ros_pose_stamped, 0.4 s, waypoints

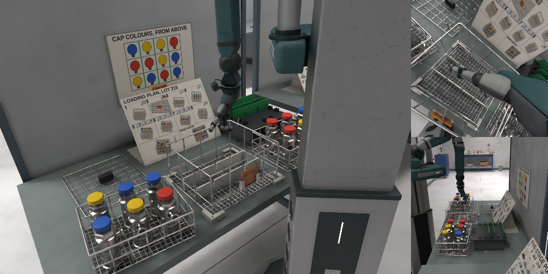R 108 315 965, -47 -38 -80, 62 50 -60, 9, tips 99 46 89, 23 68 98, 5 71 103. Base. Camera -835 268 1443, 87 14 -46, 13 -99 -6
pose: {position: {x: 0.1078, y: 0.3154, z: 0.9652}, orientation: {x: -0.411, y: -0.854, z: 0.286, w: 0.138}}
gripper: {position: 0.0089}
thumb: {thumb_x: 0.0987, thumb_y: 0.0456, thumb_z: 0.0888}
index: {index_x: 0.0228, index_y: 0.0681, index_z: 0.0980}
middle: {middle_x: 0.0047, middle_y: 0.0708, middle_z: 0.1033}
base: {forward: 0.0000, left: 0.0000, turn_left: 0.000}

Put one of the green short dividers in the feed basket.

pose: {position: {x: 0.1685, y: 0.3079, z: 0.9652}, orientation: {x: -0.613, y: -0.723, z: 0.243, w: 0.205}}
gripper: {position: 0.0259}
thumb: {thumb_x: 0.1012, thumb_y: 0.0268, thumb_z: 0.0910}
index: {index_x: 0.0228, index_y: 0.0680, index_z: 0.0981}
middle: {middle_x: 0.0047, middle_y: 0.0711, middle_z: 0.1033}
base: {forward: 0.0001, left: 0.0000, turn_left: 0.000}
